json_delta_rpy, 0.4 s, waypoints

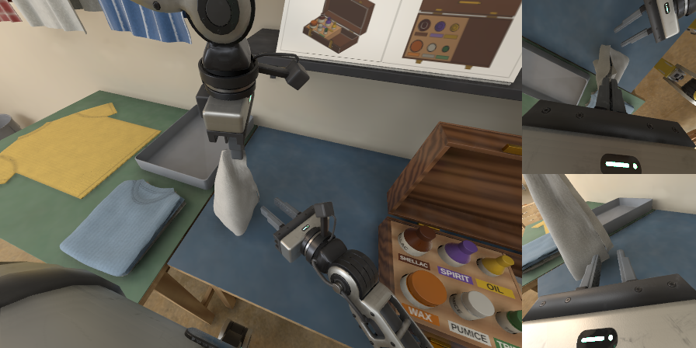R 368 91 88, 52 82 -24, 84 -54 0, 30. L 354 158 258, 10 6 -99, -97 -24 -11, 2. Base. Head 20 48. Camera 114 27 495, 63 23 -74, 34 -94 0

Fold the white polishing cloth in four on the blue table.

{"right": {"position": {"x": 15.5, "y": 23.7, "z": -5.3}}, "left": {"position": {"x": 0.3, "y": 0.3, "z": -0.1}, "rotation": {"roll": 0.1, "pitch": 0.0, "yaw": -0.4}, "grip": 0.00}, "base": {"forward": 0.2, "left": -0.1, "turn_left": 0.0}}
